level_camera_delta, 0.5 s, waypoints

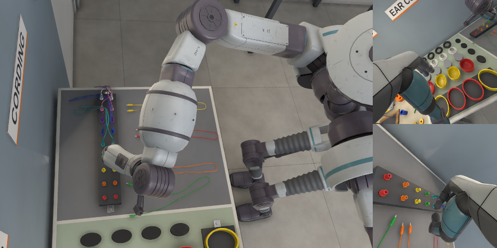R -8 1001 390, 16 86 49, -92 -5 39, 2, tips 24 42 133, 27 74 135, 9 55 92. L 377 815 -39, 0 100 0, 99 0 11, 119, tips 21 14 152, 30 -130 154, 6 -130 154. Base. Camera 1068, 17 87 46, 98 -19 0

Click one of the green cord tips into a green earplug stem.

R527508461460577541501t500500500i500500500m500499501 L500501500 B500500500
